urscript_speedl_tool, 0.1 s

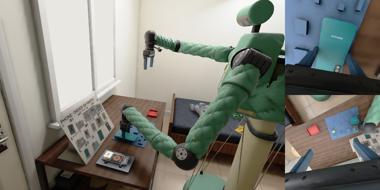R 57 217 1156, 0 100 0, -41 0 -91, 110. L -78 689 960, 0 100 0, -32 0 -95, 76. Camera 720, 2 36 93, 100 -6 0

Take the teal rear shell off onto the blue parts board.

speedl(in_tool([0.000, 0.000, 0.000, 0.00, 0.00, 0.00]), a=5) # right
rq_move(0) # right
speedl(in_tool([0.005, 0.008, 0.019, 0.00, 0.00, 0.00]), a=5) # left
rq_move(118) # left
